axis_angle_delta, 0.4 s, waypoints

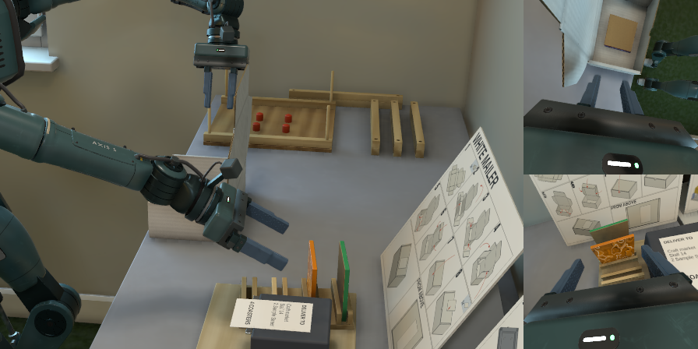R 690 -338 929, 87 8 -49, 7 -100 -4, 104. L 517 167 982, 0 -41 -91, -100 0 0, 36. Base. Camera 779 -1554 1575, -9 91 -40, 99 11 2

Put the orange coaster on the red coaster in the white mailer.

right position: 1.0 -0.7 -0.6; rotation: -0.57 -0.63 0.53 3.5
left position: 0.0 0.0 0.0
base: 0.0 0.0 0.0
